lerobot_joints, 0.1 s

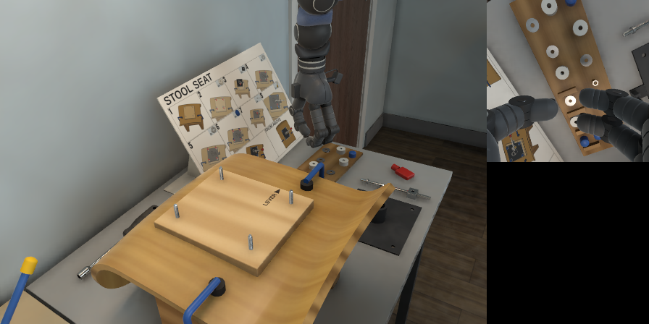R joints 34 127 -71 105 -53 22 -18, 214 -926 106, 0 1 -100, -14 99 1, 21, tips 0 -22 159, 15 21 160, -15 21 160. Torso joints 600. Base. Camera 601 -107 625, -21 -81 -54, -95 29 -7
{"j1.pos": 34.2, "j2.pos": 126.9, "j3.pos": -71.5, "j4.pos": 104.6, "j5.pos": -53.0, "j6.pos": 21.7, "j7.pos": -17.7, "grip.pos": 14, "thumb_x.pos": 0.0, "thumb_y.pos": -22.3, "thumb_z.pos": 158.8, "index_x.pos": 15.2, "index_y.pos": 21.1, "index_z.pos": 160.3, "middle_x.pos": -15.2, "middle_y.pos": 21.1, "middle_z.pos": 160.3, "t1.pos": 599.6, "forward.pos": 0.0, "left.pos": 0.0, "turn_left.pos": 0.0}

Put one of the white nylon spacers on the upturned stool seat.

{"j1.pos": 34.5, "j2.pos": 126.3, "j3.pos": -74.1, "j4.pos": 103.5, "j5.pos": -51.0, "j6.pos": 20.9, "j7.pos": -19.3, "grip.pos": 14, "thumb_x.pos": 0.0, "thumb_y.pos": -22.2, "thumb_z.pos": 158.9, "index_x.pos": 15.2, "index_y.pos": 21.1, "index_z.pos": 160.7, "middle_x.pos": -15.2, "middle_y.pos": 21.1, "middle_z.pos": 160.7, "t1.pos": 599.6, "forward.pos": 0.0, "left.pos": 0.0, "turn_left.pos": 0.0}
